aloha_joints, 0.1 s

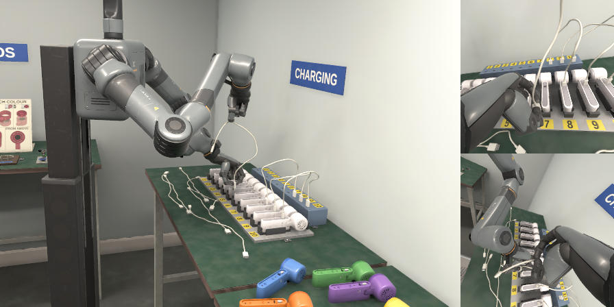R joints 42 34 -32 123 77 -90 -4, 446 11 359, -13 -2 -99, 16 99 -4, 0, tips 18 38 108, 24 50 109, 6 45 64, -14 42 56. L joints 33 44 -83 115 -4 -83 142, 470 62 112, 25 -32 -91, -74 -67 3, 0, tips 17 -35 107, 24 -53 109, 6 -44 67, -13 -41 59. Torso joints 795. Base. Camera 438 -1431 627, 1 97 -25, 100 1 5
[0.579, 0.774, -1.449, 2.014, -0.063, -1.445, 2.487, 0.00, 0.017, -0.035, 0.107, 0.024, -0.053, 0.109, 0.006, -0.044, 0.067, -0.013, -0.041, 0.059, 0.741, 0.594, -0.553, 2.138, 1.346, -1.579, -0.068, 0.00, 0.018, 0.038, 0.108, 0.024, 0.050, 0.109, 0.006, 0.045, 0.064, -0.014, 0.042, 0.056, 0.795, 0.000, 0.000, 0.000]

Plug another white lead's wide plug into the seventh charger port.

[0.626, 0.876, -1.406, 1.993, 0.003, -1.295, 2.407, 0.00, 0.020, -0.050, 0.099, 0.023, -0.038, 0.099, 0.006, -0.044, 0.065, -0.013, -0.042, 0.057, 0.805, 0.544, -0.598, 2.008, 1.302, -1.542, -0.107, 0.00, 0.020, 0.054, 0.099, 0.023, 0.036, 0.098, 0.006, 0.045, 0.064, -0.013, 0.042, 0.056, 0.794, 0.000, 0.000, 0.000]
